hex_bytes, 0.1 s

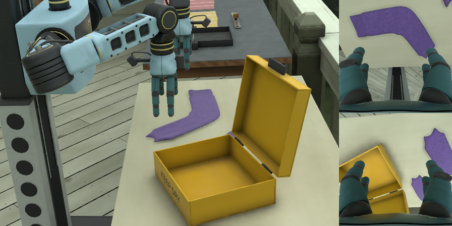R -45 584 1302, 0 100 0, 9 0 100, 112, tips 19 -66 131, 19 66 131, -19 66 131, -19 -66 131. L 4 585 1616, 0 100 0, -9 0 -100, 112, tips 19 66 131, 19 -66 131, -19 -66 131, -19 66 131. Base. Camera 1572, -3 43 90, 100 6 0

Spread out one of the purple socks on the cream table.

8008008008008008000008008008008008008008008008008008008008008008008008008000008008008008008008008008008008008008009007DD758
